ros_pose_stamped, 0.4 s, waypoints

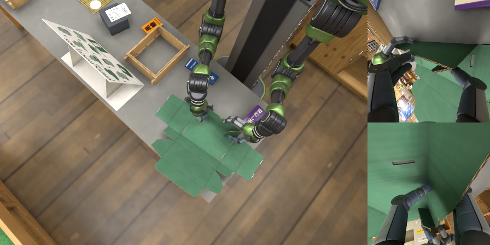R 475 82 22, -25 34 -90, -96 -20 19, 0, tips 0 -2 141, 12 11 144, -12 12 144. L 470 207 67, 23 -72 -66, 31 69 -65, 68, tips 0 43 146, 12 -43 147, -12 -43 147. Base. Camera 865 214 1167, -24 -16 -96, -67 74 5
right_pose: {position: {x: 0.4750, y: 0.0824, z: 0.0222}, orientation: {x: -0.745, y: 0.630, z: 0.212, w: 0.052}}
right_gripper: {position: 0.0000}
right_thumb: {thumb_x: 0.0000, thumb_y: -0.0016, thumb_z: 0.1415}
right_index: {index_x: 0.0115, index_y: 0.0114, index_z: 0.1442}
right_middle: {middle_x: -0.0115, middle_y: 0.0125, middle_z: 0.1445}
left_pose: {position: {x: 0.4704, y: 0.2066, z: 0.0670}, orientation: {x: 0.100, y: 0.905, z: -0.378, w: 0.169}}
left_gripper: {position: 0.0684}
left_thumb: {thumb_x: 0.0000, thumb_y: 0.0428, thumb_z: 0.1456}
left_index: {index_x: 0.0115, index_y: -0.0426, index_z: 0.1467}
left_middle: {middle_x: -0.0115, middle_y: -0.0426, middle_z: 0.1467}
base: {forward: 0.0000, left: 0.0000, turn_left: 0.000}

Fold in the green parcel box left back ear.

right_pose: {position: {x: 0.4744, y: 0.0825, z: 0.0170}, orientation: {x: -0.745, y: 0.630, z: 0.214, w: 0.050}}
right_thumb: {thumb_x: 0.0000, thumb_y: 0.0164, thumb_z: 0.1315}
right_index: {index_x: 0.0115, index_y: -0.0096, index_z: 0.1342}
right_middle: {middle_x: -0.0115, middle_y: -0.0112, middle_z: 0.1318}
left_pose: {position: {x: 0.5013, y: 0.2881, z: 0.0809}, orientation: {x: 0.054, y: 0.898, z: -0.393, w: 0.188}}
left_gripper: {position: 0.0691}
left_thumb: {thumb_x: 0.0000, thumb_y: 0.0438, thumb_z: 0.1456}
left_index: {index_x: 0.0115, index_y: -0.0431, index_z: 0.1467}
left_middle: {middle_x: -0.0115, middle_y: -0.0431, middle_z: 0.1467}
